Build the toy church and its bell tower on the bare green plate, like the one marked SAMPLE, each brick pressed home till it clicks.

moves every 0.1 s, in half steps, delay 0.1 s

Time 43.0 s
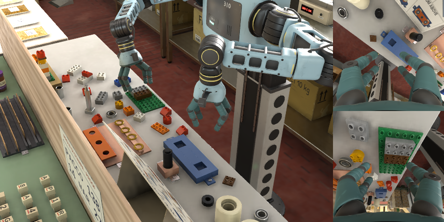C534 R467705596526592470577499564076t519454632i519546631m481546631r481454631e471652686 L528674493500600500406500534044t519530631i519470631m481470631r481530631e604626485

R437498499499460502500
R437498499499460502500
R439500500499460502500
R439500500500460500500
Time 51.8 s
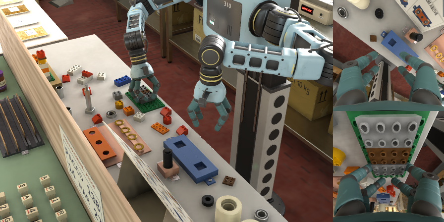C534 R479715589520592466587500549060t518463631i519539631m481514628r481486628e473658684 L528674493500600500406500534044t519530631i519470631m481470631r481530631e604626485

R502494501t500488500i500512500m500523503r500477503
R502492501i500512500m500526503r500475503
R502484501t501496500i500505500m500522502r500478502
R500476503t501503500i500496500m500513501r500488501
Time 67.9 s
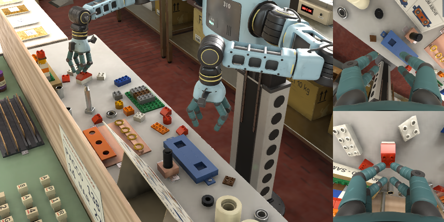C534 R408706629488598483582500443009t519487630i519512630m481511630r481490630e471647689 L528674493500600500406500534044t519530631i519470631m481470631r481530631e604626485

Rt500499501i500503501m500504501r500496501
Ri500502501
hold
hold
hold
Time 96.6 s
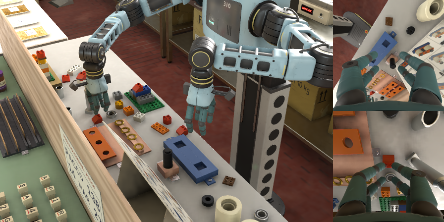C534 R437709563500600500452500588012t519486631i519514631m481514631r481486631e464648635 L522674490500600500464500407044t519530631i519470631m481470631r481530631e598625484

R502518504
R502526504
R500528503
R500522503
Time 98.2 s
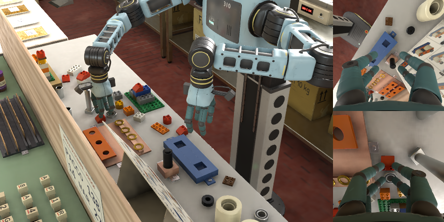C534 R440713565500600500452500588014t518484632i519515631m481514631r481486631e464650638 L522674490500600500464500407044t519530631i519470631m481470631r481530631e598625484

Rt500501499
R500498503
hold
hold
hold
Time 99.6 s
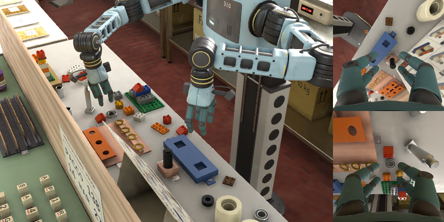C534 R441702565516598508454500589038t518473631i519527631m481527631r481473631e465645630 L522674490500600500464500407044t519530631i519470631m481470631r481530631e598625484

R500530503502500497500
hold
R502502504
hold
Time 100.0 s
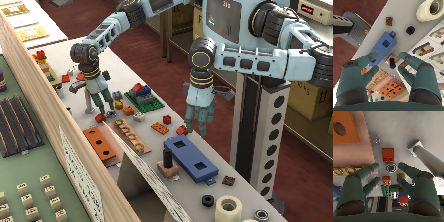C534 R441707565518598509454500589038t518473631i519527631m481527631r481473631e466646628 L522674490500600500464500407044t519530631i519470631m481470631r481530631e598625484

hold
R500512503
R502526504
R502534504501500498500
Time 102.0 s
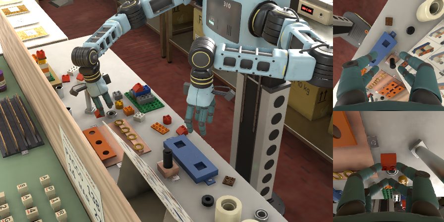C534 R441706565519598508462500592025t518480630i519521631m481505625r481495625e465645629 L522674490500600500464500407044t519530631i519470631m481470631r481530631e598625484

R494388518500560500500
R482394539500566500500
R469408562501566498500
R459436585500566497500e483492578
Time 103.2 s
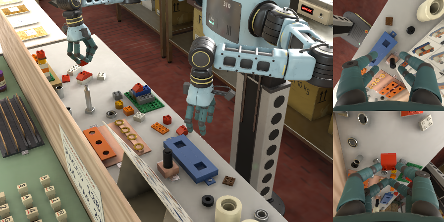C534 R419680605514598484574501567025t519480630i519521631m481505625r481495625e462640672 L522674491500600500464500407044t519530631i519470631m481470631r481530631e598625484

R441500611502566501500
R441500611502566501500
R443504613502566501500
R444518611500566500500
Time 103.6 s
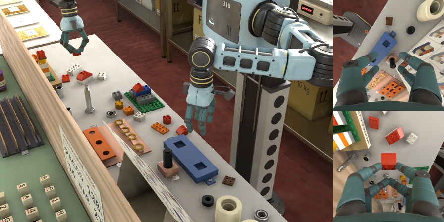C534 R409680623508598480593500536025t519480630i519521631m481505625r481495625e465639680 L522674491500600500464500407044t519530631i519470631m481470631r481530631e598625484

R446536605500566500500
R453562590502566501500
R460584570502564501500
R474596546502560501500
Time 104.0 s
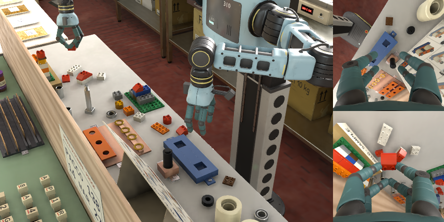C534 R397688644498598479599499489025t519480630i519521631m481505625r481495625e468640687 L522674491500600500464500407044t519530631i519470631m481470631r481530631e598625484

R485596526502552501500
R494580511502540501500
R499558504502526501500
R502532501500514503500
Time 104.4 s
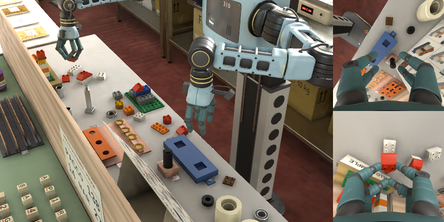C534 R394703648493598481592499462025t519480630i519521631m481505625r481495625e469644688 L522674491500600500464500407044t519530631i519470631m481470631r481530631e598625484

hold
R503500500500502500500
hold
R501498498
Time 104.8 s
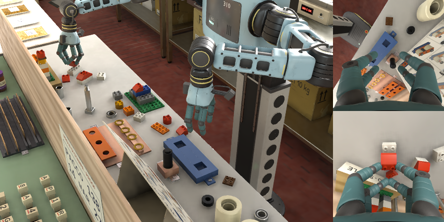C534 R394707649491598481590500456025t519480630i519521631m481505625r481495625e470645688 L522674491500600500464500407044t519530631i519470631m481470631r481530631e598625484

hold
hold
hold
Rt499525489i501459473
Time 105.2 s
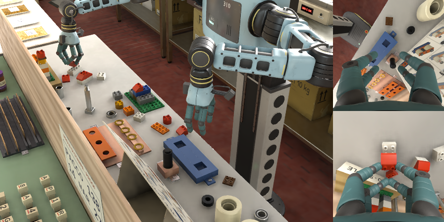C534 R394707648491598481590500456025t519480630i519521631m481505625r481495625e470645687 L522674491500600500464500407044t519530631i519470631m481470631r481530631e598625484

R504498501
R504498498
hold
hold
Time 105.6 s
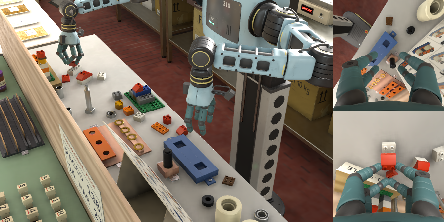C534 R394707648491598481590500456025t518480630i519521631m481505625r481495625e470645688 L522674491500600500464500407044t519530631i519470631m481470631r481530631e598625484

hold
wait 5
R507486508
R511474516
R518480532498502499500
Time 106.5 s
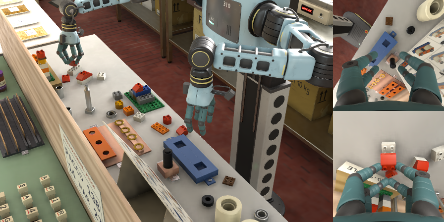C534 R395705649491598482590500456025t518480630i519521631m481505625r481495625e470644689 L522674491500600500464500407044t519530631i519470631m481470631r481530631e598625484

R522494543
R520510536
R512518520
R505516506
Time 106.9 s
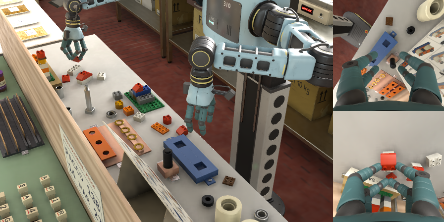C534 R398706655491598481589499455025t518480630i519521631m481505625r481495625e473643694 L522674491500600500464500407044t519530631i519470631m481470631r481530631e598625484

R503508502501502498500
hold
hold
hold
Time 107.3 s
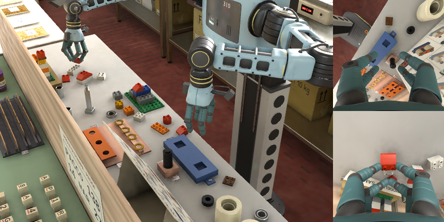C534 R398707656492598481589499454025t518480630i519521631m481505625r481495625e473643694 L522674491500600500464500407044t519530631i519470631m481470631r481530631e598625484

hold
hold
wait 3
R498486493
R492478481
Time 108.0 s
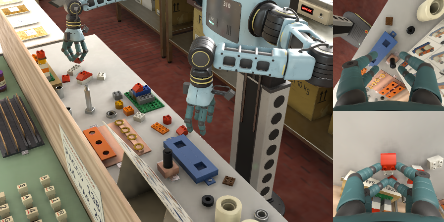C534 R397707655492598481589499454025t518480630i519521631m481505625r481495625e473643693 L522674491500600500464500407044t519530631i519470631m481470631r481530631e598625484

R482478461
R473486443
R471498437500498500500
R474506442
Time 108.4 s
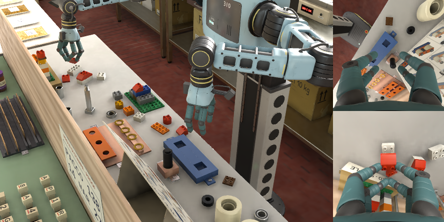C534 R393704647492598481589498455025t518480630i519521631m481505625r481495625e468645685 L522674491500600500464500407044t519530631i519470631m481470631r481530631e598625484

R482514461
R492516478
R498512493
hold
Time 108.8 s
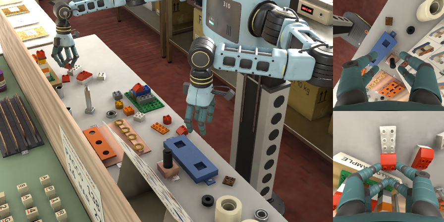C534 R390707641492598481589498455025t518480630i519521631m481505625r481495625e466646679 L522674491500600500464500407044t519530631i519470631m481470631r481530631e598625484

hold
hold
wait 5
R508500509
R512500517
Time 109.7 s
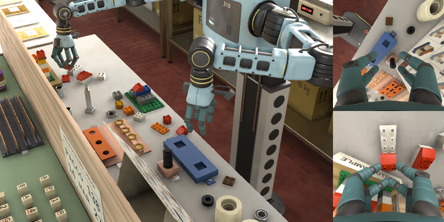C534 R390707641492598481589499455025t518480630i519521631m481505625r481495625e466646680 L522674491500600500464500407044t519530631i519470631m481470631r481530631e598625484

R514498521
R512498520498500499500
Ri500459472
hold
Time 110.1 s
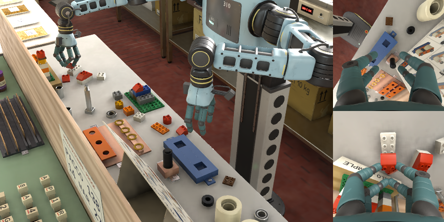C534 R392707645492598481589498455025t518480630i519521631m481505625r481495625e468646683 L522674491500600500464500407044t519530631i519470631m481470631r481530631e598625484

hold
hold
hold
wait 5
R508498509
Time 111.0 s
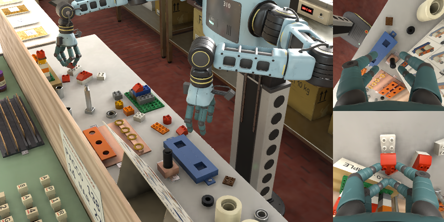C534 R392708645493598481589498455025t518480630i519520631m481505625r481495625e468646683 L522674491500600500464500407044t519530631i519470631m481470631r481530631e598625484

R512498517
R514498521502500501500
R511498519
hold
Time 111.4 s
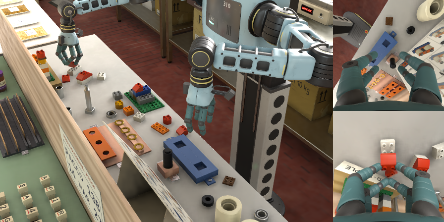C534 R394707648492598482589499455025t518480630i519520631m481505625r481495625e469645687 L522674491500600500464500407044t519530631i519470631m481470631r481530631e598625484

hold
hold
hold
hold
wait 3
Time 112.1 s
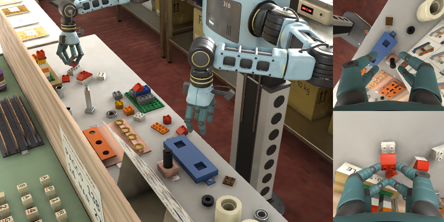C534 R394707648492598482589499455025t518480630i519520631m481505625r481495625e469645687 L522674491500600500464500407044t519530631i519470631m481470631r481530631e598625484

R508504509
R512508517
R511510519
R510510513
R507508508
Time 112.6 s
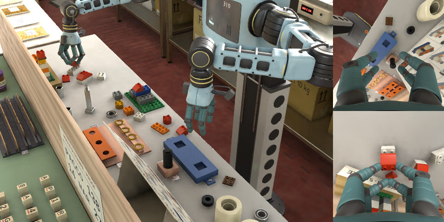C534 R395709651492598481589499455025t518480630i519520631m481505625r481495625e471645689 L522674491500600500464500407044t519530631i519470631m481470631r481530631e598625484

R505506504
R502504501
R502506501t501525490
R502508501
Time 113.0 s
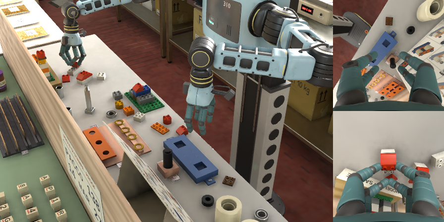C534 R396710651492598482589499455025t518480630i519520631m481505625r481495625e471646689 L522674491500600500464500407044t519530631i519470631m481470631r481530631e598625484

R503512500
R502516501
R503520502
R504520505
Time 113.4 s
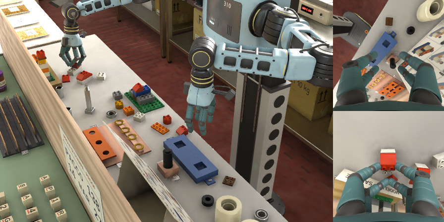C534 R396711651492598482589499455025t519479631i519519630m481505625r481495625e471646689 L522674490500600500464500407044t519530631i519470631m481470631r481530631e598625484

R504520505498502499500
R502518504
Rt500529486i500462478
hold
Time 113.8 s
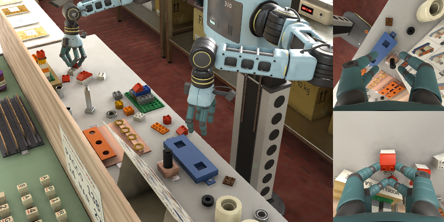C534 R396712651491598482589499454025t519478631i519519630m481505625r481495625e471646689 L522674490500600500464500407044t519530631i519470631m481470631r481530631e598625484

hold
R503516502
Rt500521491i500469484m500484490r500517490 Lt500494500i500506500m500506500r500494500
R502510501t500507498i500489496m500494497r500506497 Lt500488500i500512500m500512500r500488500
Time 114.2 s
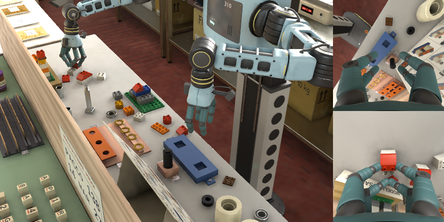C534 R396712652492598482589499454025t518480630i519520630m481505625r481495625e471646689 L522674490500600500464500407042t519529631i519471631m481471631r481529631e598625484

R503504500t500499500i500501500m500501500r500499500 Lt500488500i500512500m500512500r500488500
R503500500t500497500i500503500m500503500r500497500 Lt500494500i500506500m500506500r500494500
R503496500t500495500i500504500m500504500r500496500 Lt500492497i500513496m500513496r500487496
R503492500t500493500i500507500m500514503r500486503 Lt500496500i500505500m500505500r500495500
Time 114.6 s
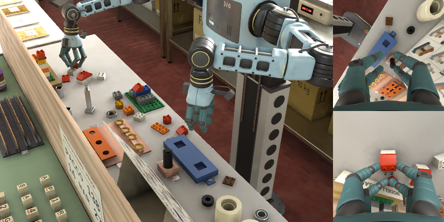C534 R396712652492598482589498454031t518477630i519523630m481508626r481492626e471646689 L522674491500600500464500407021t519518631i519481631m481481631r481519631e598625484

R504486501t500495501i500505501m500516505r500484505 Lt500491497i500513495m500513495r500487495
R508472499500498500500t500499501i500502501m500515504r500485504 Lt500500501i500499501m500499501r500501501
R515454494500494500500m500510503 Lt500494498i500510496m500510496r500490496
R536436483504482498500r500494501 Lt500503502i500495503m500495503r500505503
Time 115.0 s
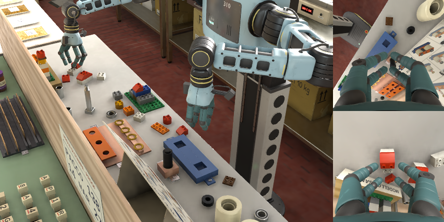C534 R396709651492598481589498455040t518472631i519528631m481523630r481477630e471645690 L522674491500600500464500407006t519512630i519490629m481490629r481510629e598625484

R558426471507472498500t500494500i500506500m500509501r500491501 Li500495502m500495502r500505502
R581424461511464496500t500482500i500518500m500520500r500480501
R594426457512460497500t500482500i500518500m500519500r500481500
R601430452512458497500
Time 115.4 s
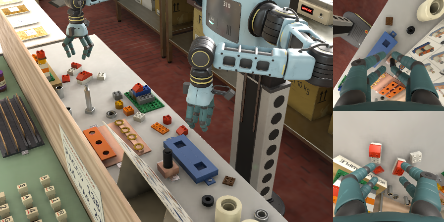C534 R409694645497599486597500474067t518458631i519541631m481540631r481460631e474640696 L522674491500600500464500407012t519514631i519486631m481486631r481514631e598625484

R604434452512458497500r500494500
R607438451512458497500
R607440451511458499500
R604442454511458499500
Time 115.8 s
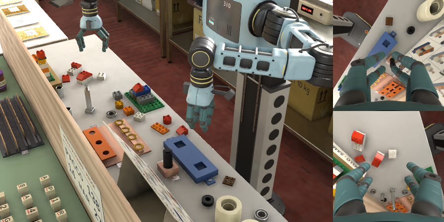C534 R426684637499600493600501497077t518453631i519546631m481546631r481454631e476637699 L522674491500600500464500407012t519514631i519486631m481486631r481514631e598625484

R597446457511462499500
R578456465508470499500
R558468474506478499500
R535482487
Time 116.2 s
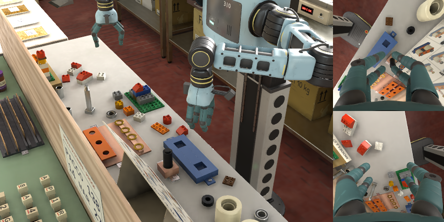C534 R443675630499600500598501520077t518453631i519546631m481546631r481454631e475635698 L522674491500600500464500407012t519514631i519486631m481486631r481514631e598625484

R516492495
hold
hold
B500499501
R503498500 B499493505
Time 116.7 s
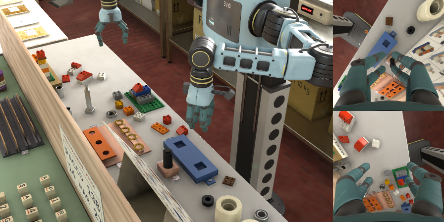C534 R445674629500600500598500522077t518453631i519546631m481546631r481454631e475635698 L522674491500600500464500407012t519514631i519486631m481486631r481514631e598625484

B497481514
R501500506 B496468524
B495456532
B494448538
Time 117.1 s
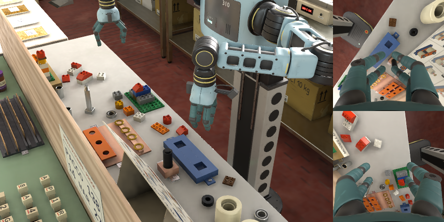C534 R442673630499600500597500526077t518453631i519546631m481546631r481454631e469635701 L525674494500600501468501405012t519514631i519486631m481486631r481514631e600625492

B494444542
B494443543
B495446540
B495452536
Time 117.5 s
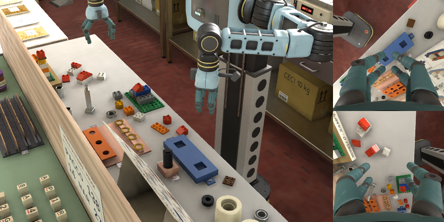C534 R430674637500600500593500537077t518453631i519546631m481546631r481454631e448635709 L528674513500600500479500402012t519514631i519486631m481486631r481514631e605625518

B496462529
B497473520
B498486510
hold
